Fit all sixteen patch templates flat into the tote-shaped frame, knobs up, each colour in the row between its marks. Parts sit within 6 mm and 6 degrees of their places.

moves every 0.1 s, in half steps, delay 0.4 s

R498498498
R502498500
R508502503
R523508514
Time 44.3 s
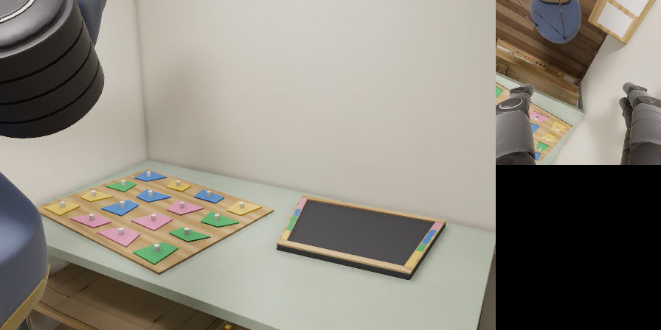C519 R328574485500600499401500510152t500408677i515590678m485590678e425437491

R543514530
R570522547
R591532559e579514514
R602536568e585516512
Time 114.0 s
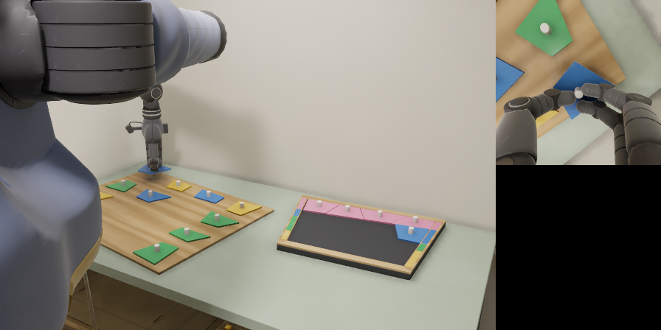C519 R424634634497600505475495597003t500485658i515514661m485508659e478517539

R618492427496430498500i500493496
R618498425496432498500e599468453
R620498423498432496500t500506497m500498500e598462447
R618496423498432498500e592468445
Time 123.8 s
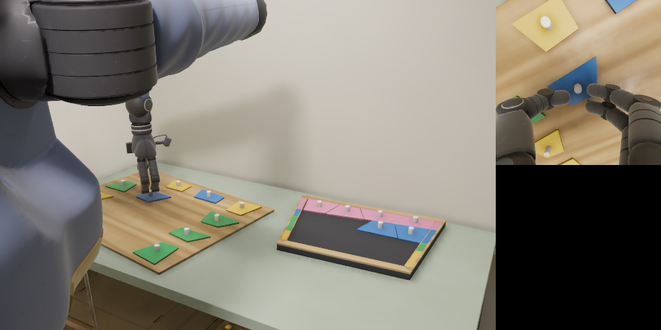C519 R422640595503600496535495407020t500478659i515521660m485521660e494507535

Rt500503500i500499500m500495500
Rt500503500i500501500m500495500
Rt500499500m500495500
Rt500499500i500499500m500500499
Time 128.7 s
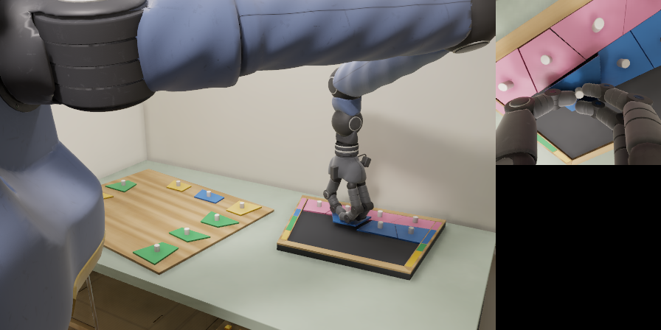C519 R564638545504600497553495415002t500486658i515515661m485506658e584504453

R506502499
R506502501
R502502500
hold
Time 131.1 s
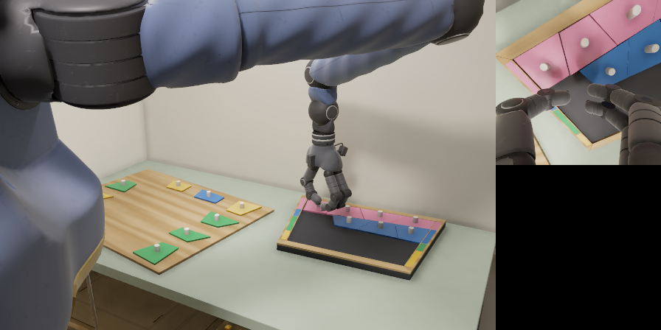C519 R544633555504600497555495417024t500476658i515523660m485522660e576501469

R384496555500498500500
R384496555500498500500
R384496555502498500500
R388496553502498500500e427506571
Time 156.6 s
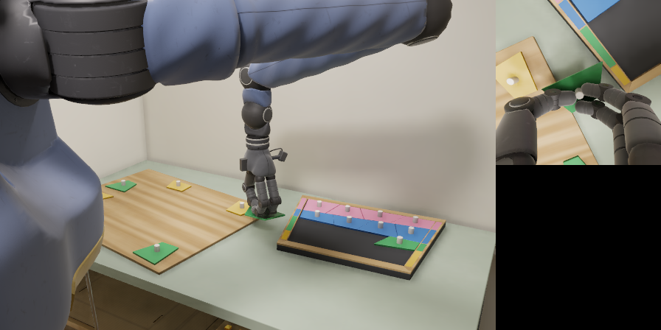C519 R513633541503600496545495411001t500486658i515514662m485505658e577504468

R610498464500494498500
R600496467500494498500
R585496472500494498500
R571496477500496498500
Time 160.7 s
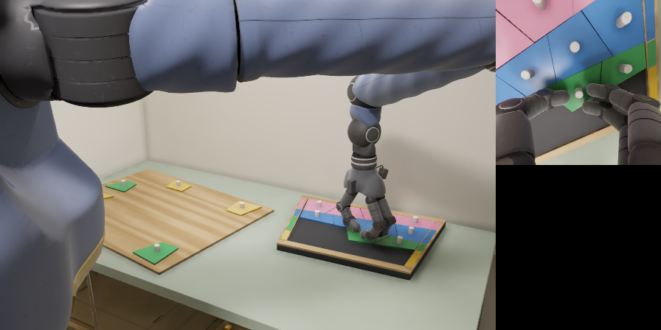C519 R570638525506600497556495418026t500473659i515523661m485520660e591507432

R384494559500504500500
R380496559500504500500
R382498557500504502500e452494604
R382496559500504502500e450492600
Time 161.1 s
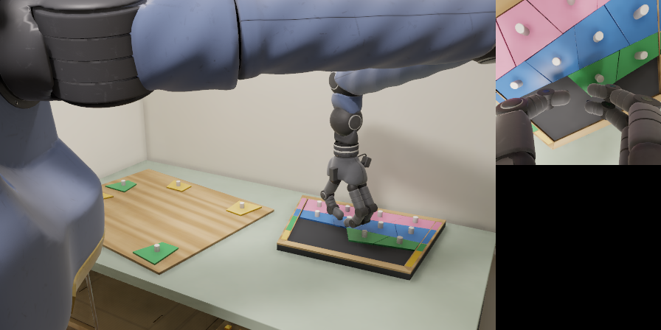C519 R556633533506600497554494416024t500476658i515523660m485522660e586504446

R382496561502504502500e442498601
R382496561502504502500
R382498559500504500500
R384496559500504500500
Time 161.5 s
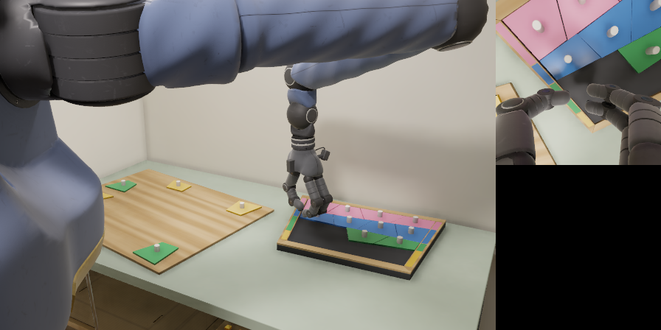C519 R531634546506600496552494415024t500476658i515522660m485522660e576503468

R382496559502504502500e429506586
R382496559502506502500e419506587
R382494561e418508582
R384496559502504500500e414510578
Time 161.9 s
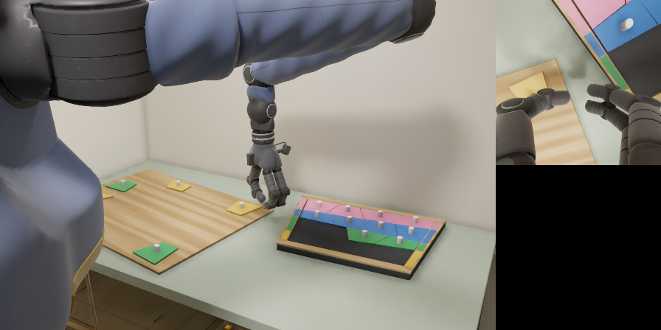C519 R505633560505600496549494413024t500476658i515522660m485522660e562503490

R382496559502504500500
R380498559502504502500
R382498559502504502500
R384496559502504500500
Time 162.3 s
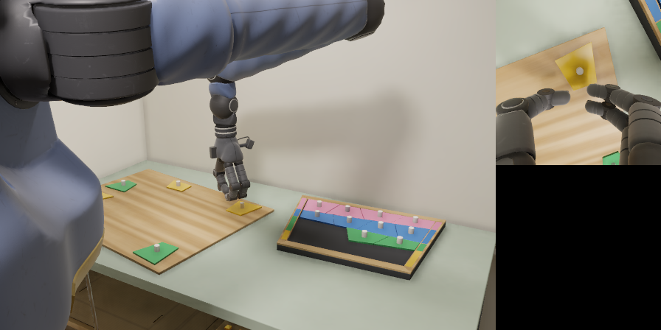C519 R480633573505600496546494411024t500476658i515522660m485522660e543504508

R382496559500504500500e388514561
R382496559500504500500e384508557
R384496559502504500500
R386496559504504500500
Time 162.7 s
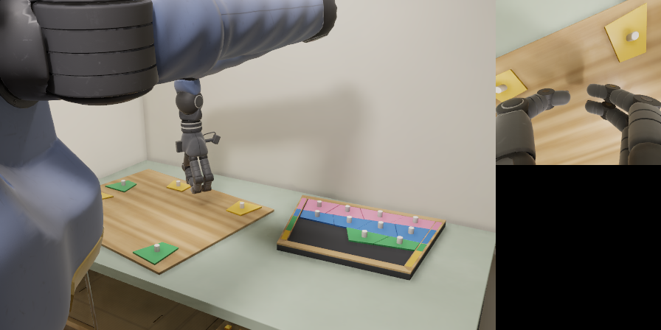C519 R455633586504600496543495410024t500476658i515522660m485522660e522507523

R386498557502504500500
R392496554502504500500e372492534
R401498547502504500500e377488526
R418494540504504500500
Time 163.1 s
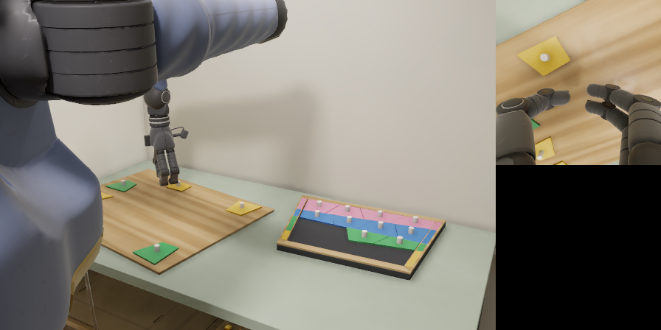C519 R430633600504600495540494409024t500476658i515522660m485522660e496509535

R432496534
R449498527502502500500
R460504518
R473510511
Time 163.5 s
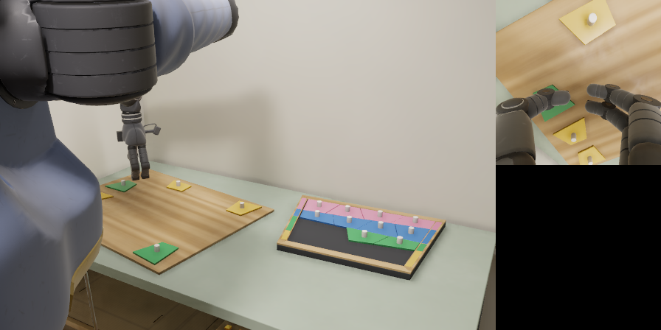C519 R407633611503600495537494407024t500476658i515522660m485522660e471508540

R485512505
R494514499
R498512500
R498510498
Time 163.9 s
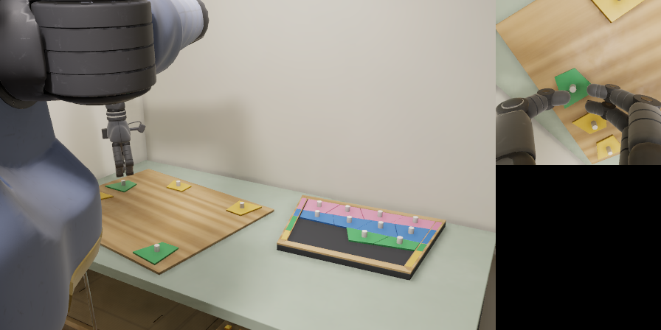C519 R397634617503600495536494407024t500476658i515522660m485522660e459511541

R498506498
hold
hold
hold
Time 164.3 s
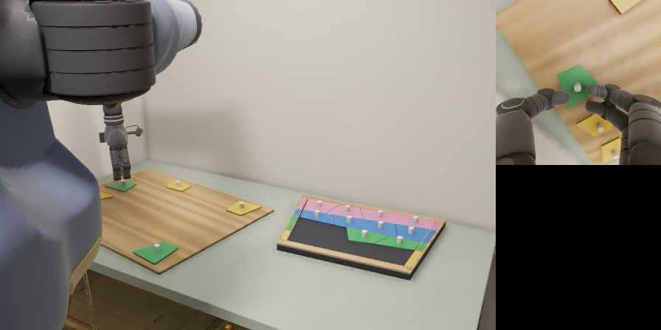C519 R396637618503600496536495407024t500476658i515522660m485522660e457513541

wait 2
R498506498t500505500i500496500m500495500
R498516498502502500500
R498522498i500496500
R498520496t500503500i500496500m500495500
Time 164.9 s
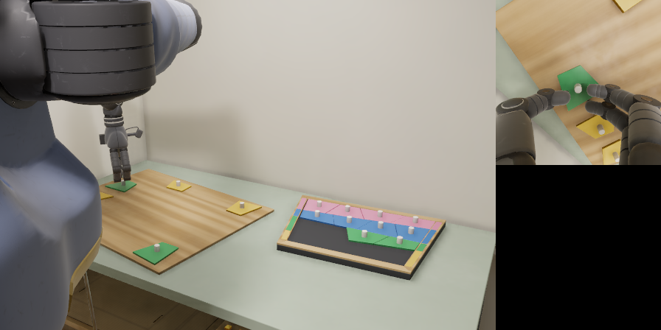C519 R396638618503600496536495407024t500476658i515522660m485522660e458513541

R498514496t500503500i500496500m500495500
Rt500503500i500496500m500495500
Rt500503500i500496500m500495500
Rt500503500i500496500m500495500
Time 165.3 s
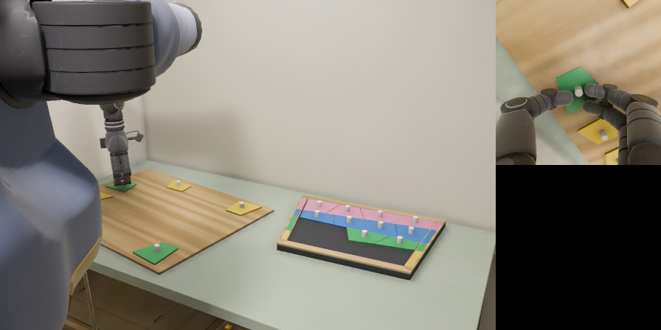C519 R396643618503600496535496406014t500481659i515518660m485517660e457516541

Rt500499500i500499500m500495500
Rt500499500m500499500
Rt500501499i500498499m500500499
Rt500504498i500497498m500499498
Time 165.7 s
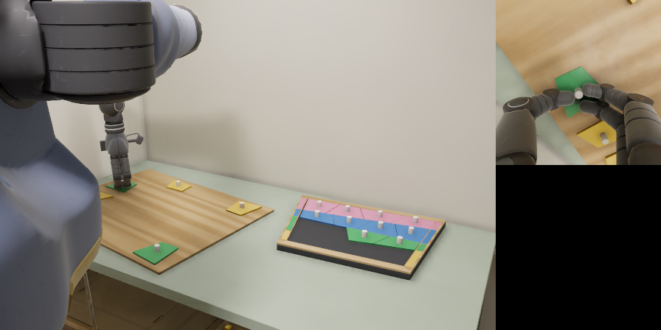C519 R396643617503600497535496406006t500484658i515514660m485511660e457517541

R498496498t500506497i500495498m500497498
R498484498
R502468496t500505498i500495498m500497499
R517454488500498500500t500503499i500495498m500499500
R534450477t500502500i500496499m500501501
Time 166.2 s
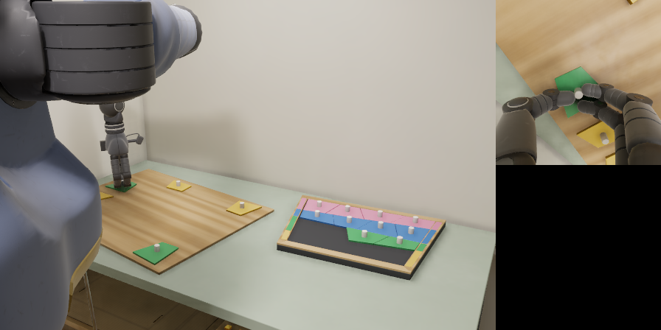C519 R396644618503600497535496406004t500485658i515514660m485508658e457517541

R562462462t500502499
R587480450498498500500i500496498
R608494438498496500500t500503498i500495498
R617496435498494500500t500504498m500499500e627480470
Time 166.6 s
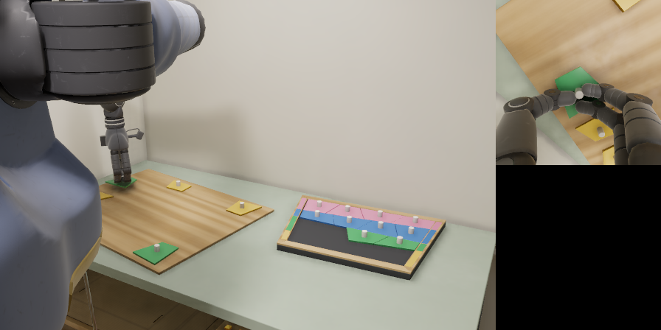C519 R399637616503600497536496407002t500485658i515514660m485506658e465510541

R621498431i500494497m500499499
R619498431498496500500t500505497m500498499
R619496431498496500500
R621498429498496500500t500506497i500493496m500498499
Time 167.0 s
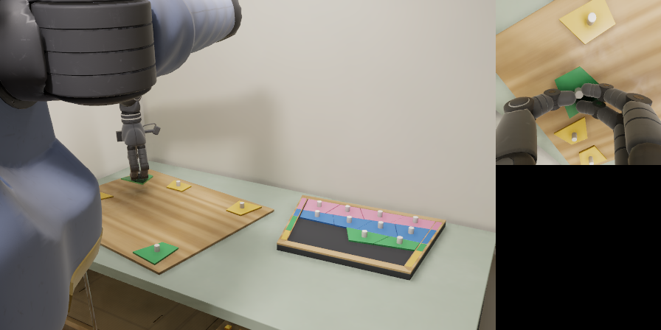C519 R418633605503600497538496408003t500485658i515514660m485507659e492505536

R621500431498496500500t500505498i500493497m500499500e608490442
R621498431498496500500m500499500
R619496433498494500500t500506497
R619498431t500504498i500494497m500501501
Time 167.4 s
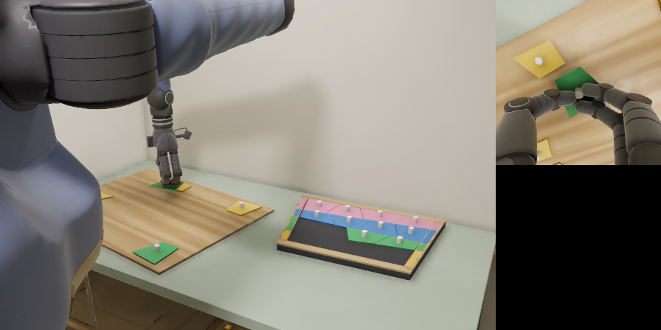C519 R445633591503600498541497409002t500485658i515514660m485506658e519502524

R619498431498496498500t500502499i500495497m500502501e592496425
R619498431498496498500e586490420
R619496431498496500500
R619498431498496500500
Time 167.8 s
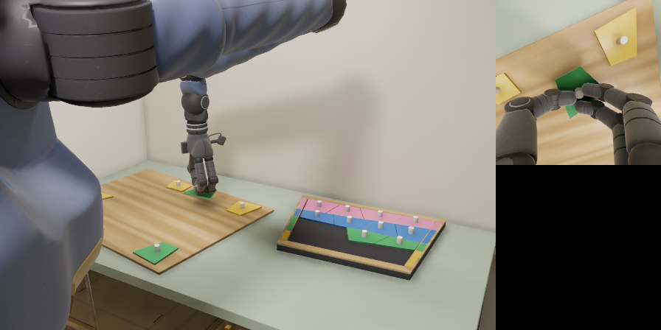C519 R471633576503600498544497410001t500486659i515514661m485505658e543500509

R619496431498496498500
R619496431498496498500e572498402
R615496433500494500500e566502400
R615496435e560506399
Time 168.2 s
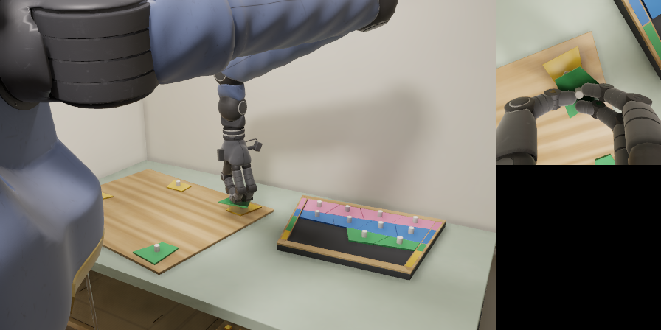C519 R498633561503600497547496412002t500485659i515514661m485506659e562499489

R608498438498496498500t500503498i500494497
R596498445498496498500m500499500
R583496454t500504498
R568496458500498498500i500493497
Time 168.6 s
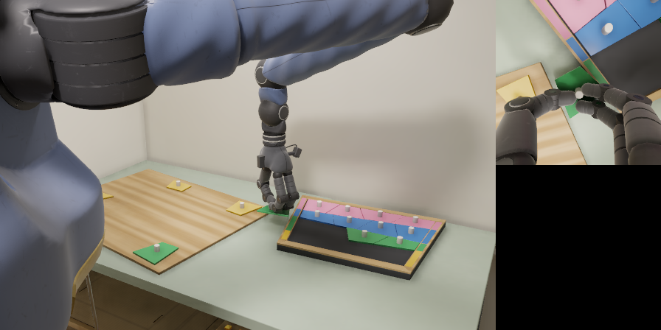C519 R524633547503600498550497414002t500485659i515514661m485507659e577499466

R551500467t500502499i500495497m500501500
R539504476
R523508486
R513512491i500495498
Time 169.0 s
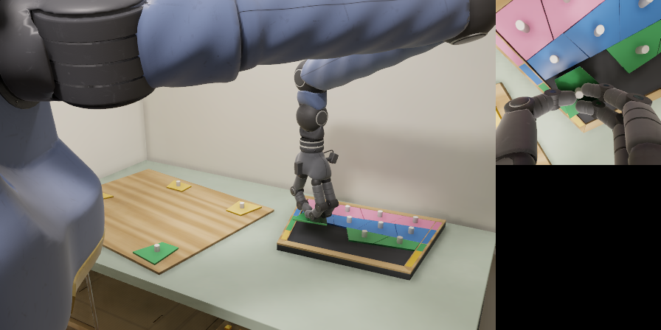C519 R544633536503600497552496415002t500485659i515514661m485506659e585501449

R505512494500498498500e500518500
R500512496e500518502
R498508498500500500500e500514502
R498504500
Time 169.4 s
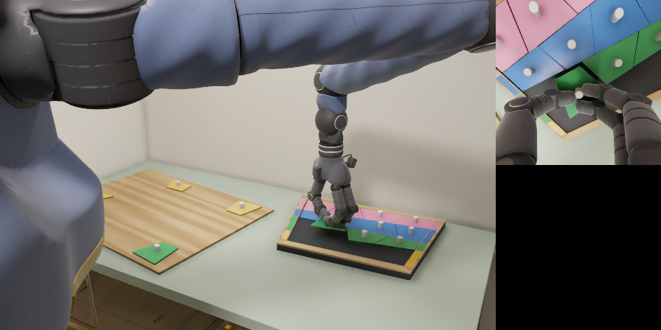C519 R552635531503600497553496415003t500485659i515514660m485507659e587503444

hold
hold
R496496498
hold
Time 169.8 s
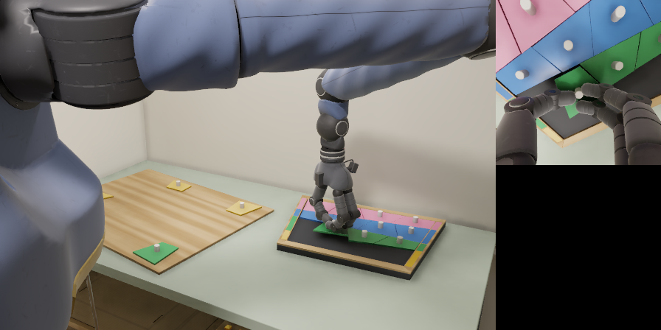C519 R553638531504600497553495415003t500485659i515514661m485507659e587506444

hold
hold
R498500498500502498500
R496504500502504498500
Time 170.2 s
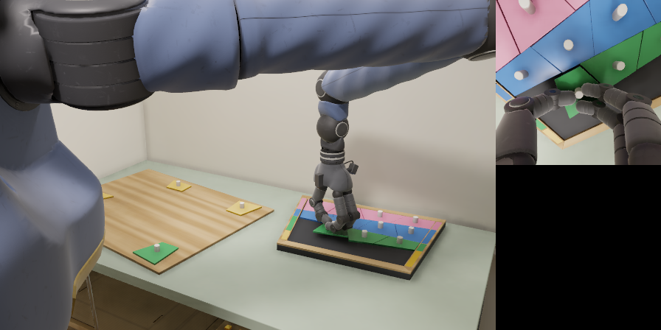C519 R552638531504600497553496415003t500485659i515514661m485507659e587506444

R496506500
R498508498500502500500
R502506498
R504502500
R504500500
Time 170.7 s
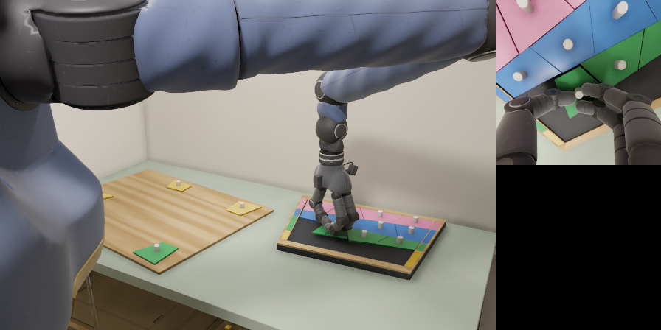C519 R552640531504600498551496414003t500485659i515514661m485507659e587506444

R502502500
Ri500495497
Rt500503499i500494497m500499500
Rt500504499
